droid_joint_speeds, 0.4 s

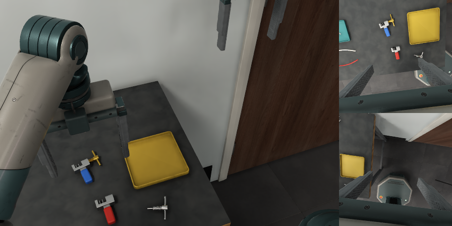R joints 100 2 -67 77 95 -115 78, 587 69 1083, 0 0 -100, 0 -100 0, 128. L joints 84 82 -55 118 104 -115 39, 416 495 1006, 0 0 -100, 0 -100 0, 128. Torso joints 592. Camera 12 473 1506, 67 -23 -71, -34 -94 0

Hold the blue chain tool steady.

[0.00, 0.00, 0.00, 0.00, 0.00, 0.00, 0.00, 0.00, -0.09, -0.03, -0.05, -0.07, -0.11, 0.10, -0.02, 0.26, 0.000]
